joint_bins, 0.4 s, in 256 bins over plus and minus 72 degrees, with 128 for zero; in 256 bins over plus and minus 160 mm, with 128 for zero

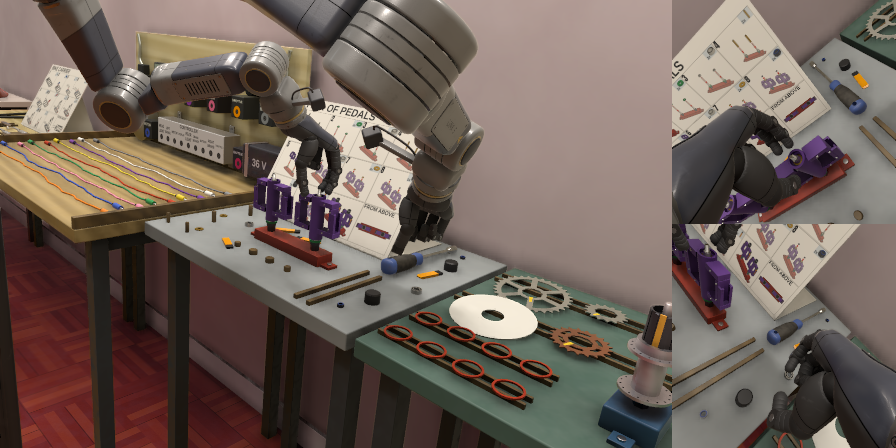R joints 82 65 -112 90 87 -38 -18, 438 -282 91, -13 18 -98, 90 44 -4, 15, tips 17 26 106, 17 68 108, 7 43 74, -10 40 66, -21 39 60. L joints 2 36 -66 90 0 -85 62, 459 -67 142, 1 -2 -100, -100 8 -1, 33, tips 14 -21 124, 24 -69 125, 5 -69 124, -10 -41 60, -22 -40 54. Torso joints 690. Base. Camera -260 -757 390, 72 63 -30, 68 -73 9

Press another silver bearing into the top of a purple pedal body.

113 113 129 114 69 138 176 40 128 128 128 128 128 128 128 128 128 128 128 128 128 128 128 171 112 122 157 144 133 90 87 128 128 128 128 128 128 129 127 129 128 129 132 128 128 132 129 128 128 128
